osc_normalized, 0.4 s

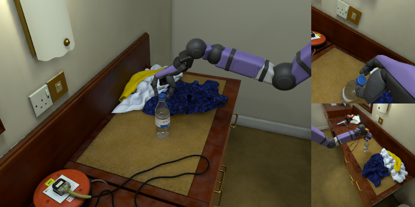R 570 -328 221, 13 15 -98, 77 -64 0, 36, tips 14 23 121, 24 71 123, 6 77 123, -8 29 67, -17 30 58. Base. Camera 798 565 823, -18 -80 -57, -97 24 -3

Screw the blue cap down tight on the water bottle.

[-0.154, 0.093, 0.330, -0.166, -0.149, 0.017, -0.22, 0.000, -0.008, 0.001, -0.003, 0.014, 0.002, 0.000, 0.007, 0.000, 0.000, 0.009, 0.032, -0.002, 0.011, 0.035, 0.000, 0.000, 0.000]
